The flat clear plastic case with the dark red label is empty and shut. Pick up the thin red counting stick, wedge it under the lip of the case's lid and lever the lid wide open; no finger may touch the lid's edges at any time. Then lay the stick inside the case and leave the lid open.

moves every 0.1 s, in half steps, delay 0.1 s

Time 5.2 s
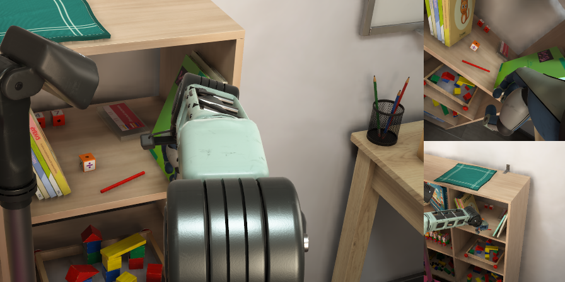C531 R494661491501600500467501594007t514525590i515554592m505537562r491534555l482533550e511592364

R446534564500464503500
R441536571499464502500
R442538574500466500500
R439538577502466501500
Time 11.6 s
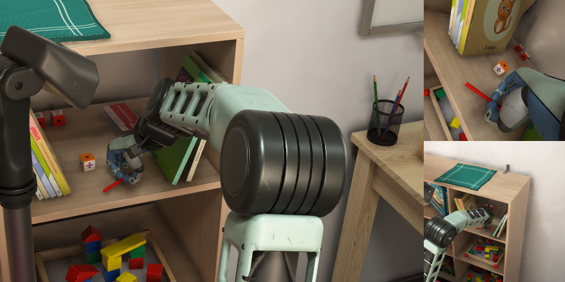C531 R472681515500600500421500562000t515532590i516545591m505538553r492535547l482535543e526599408

R496498485500466500500
R496498482500466500500
R496498482500466500500
R497498480500466500500
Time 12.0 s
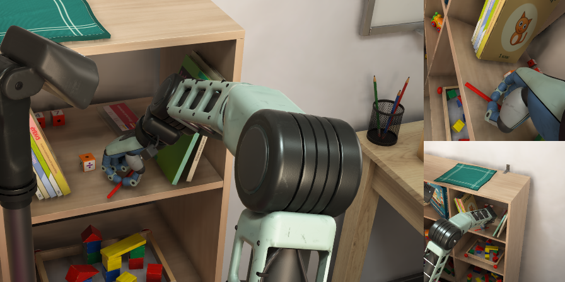C531 R472681512500600500408500540000t515532590i516545591m505538553r492535547l482535543e530601411

R496498479500466500500
R496500479500468500500
R495504476500468500500
R495508474500468500500
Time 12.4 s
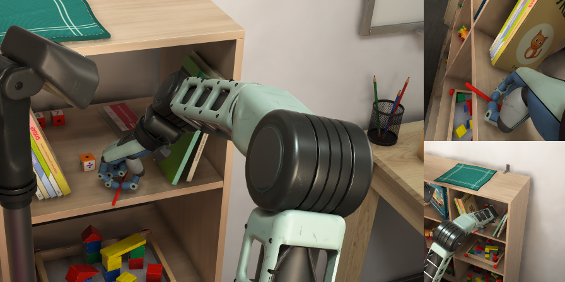C531 R471681508500600500401500516000t515532590i516545591m505538553r492535547l482535543e534603414

R496508482500480500500
R498504493r500501500
Rt500501500i500499500
Rt500499500i500501500r500499500
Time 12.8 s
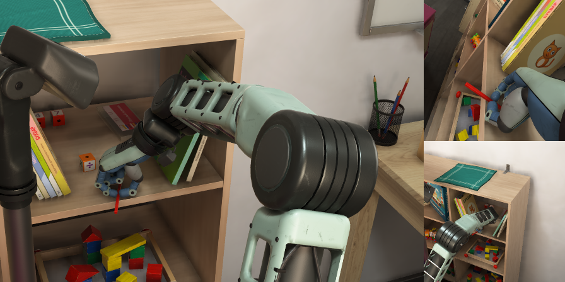C531 R471683505500600500400500504000t515532590i516545591m505538553r492536547l482535543e536604416

Rt500498500i500502500r500499500
Rt500496500i500504500
Rt500495500i499505500
Ri499506500m500499504r500500503l500500502
